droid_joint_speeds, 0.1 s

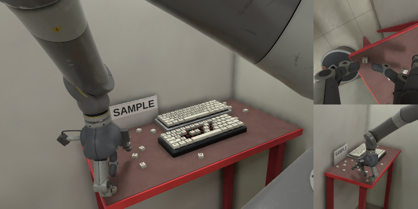R joints -63 53 -58 116 46 55 -6, 532 129 34, 4 -4 -100, 77 -64 5, 28, tips 0 -27 158, 30 124 157, 0 25 160, -30 124 157. Torso joints 744. Camera 44 319 443, 75 -55 -38, -61 -79 -8

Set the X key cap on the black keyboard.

[0.01, 0.01, 0.02, 0.00, 0.02, -0.01, -0.01, 0.81, 0.000, 0.000, 0.000, 0.000, 0.000, 0.000, 0.000, 0.000, 0.000, 0.000, 0.000, 0.000, 0.000]
